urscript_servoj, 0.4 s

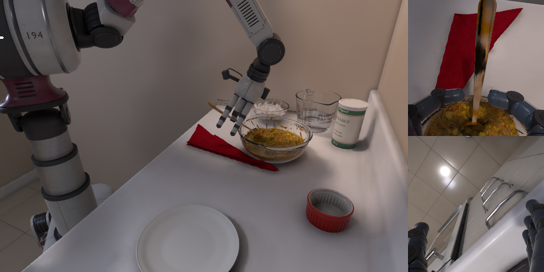R joints 114 10 34 88 -54 -45 -40, 544 -121 53, 0 0 -100, 0 100 0, 126, tips 0 -75 145, 23 74 147, 0 74 147, -23 74 147. L joints 136 34 -48 96 10 -55 -110, 243 586 104, -29 -27 -92, -72 70 3, 27, tips 0 24 129, 23 -101 130, 0 -21 130, -23 -101 131. Torso joints 311. Camera 918 251 426, -84 28 -46, 33 94 -4
servoj([1.9862, 0.1775, 0.5860, 1.5376, -0.9348, -0.7807, -0.6993]) # right
rq_move(0) # right
set_thumb([0.000, -0.075, 0.145]) # right
set_index([0.023, 0.074, 0.147]) # right
set_middle([0.000, 0.074, 0.147]) # right
set_ring([-0.023, 0.074, 0.147]) # right
servoj([2.3679, 0.5991, -0.8401, 1.6740, 0.1797, -0.9602, -1.9158]) # left
rq_move(200) # left
set_thumb([0.000, 0.024, 0.129]) # left
set_index([0.023, -0.101, 0.130]) # left
set_middle([0.000, -0.021, 0.130]) # left
set_ring([-0.023, -0.101, 0.131]) # left
set_torso([0.311])

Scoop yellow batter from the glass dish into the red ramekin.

servoj([1.9879, 0.1774, 0.5864, 1.5386, -0.9345, -0.7815, -0.6988]) # right
servoj([2.3931, 0.5631, -0.8742, 1.6338, 0.1881, -1.0451, -1.9222]) # left
rq_move(201) # left
set_thumb([0.000, 0.023, 0.129]) # left
set_index([0.023, -0.103, 0.128]) # left
set_ring([-0.023, -0.103, 0.129]) # left
